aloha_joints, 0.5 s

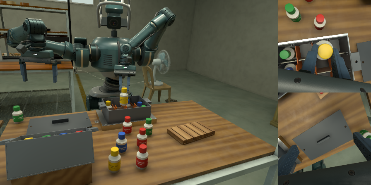R joints 144 74 -128 104 -74 102 -137, 388 -412 275, 0 -1 -100, -29 -96 1, 110. L joints 139 5 -121 122 -87 45 93, 372 -33 202, 43 -15 -89, -35 -94 0, 27. Torso joints 409. Base. Camera 1243 -318 492, -87 37 -32, 37 93 6
[2.425, 0.080, -2.115, 2.132, -1.523, 0.794, 1.624, 0.24, 2.519, 1.296, -2.232, 1.810, -1.294, 1.778, -2.390, 1.00, 0.409, 0.000, 0.000, 0.000]

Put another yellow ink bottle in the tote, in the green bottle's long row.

[2.329, -0.001, -2.200, 2.144, -1.742, 0.746, 1.820, 0.19, 2.519, 1.296, -2.232, 1.810, -1.294, 1.778, -2.390, 1.00, 0.409, 0.000, 0.000, 0.000]
